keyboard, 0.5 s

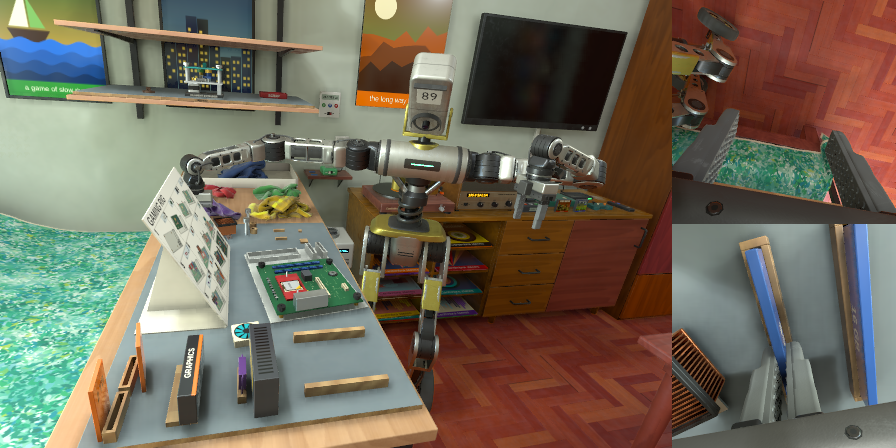R -433 517 1211, 0 100 0, -97 0 -23, 6. L 578 350 1040, 0 100 0, 24 0 -97, 71. Base. Camera 558, 3 36 93, 100 -8 0

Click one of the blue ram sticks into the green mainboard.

R> d11 r41 w3 x6
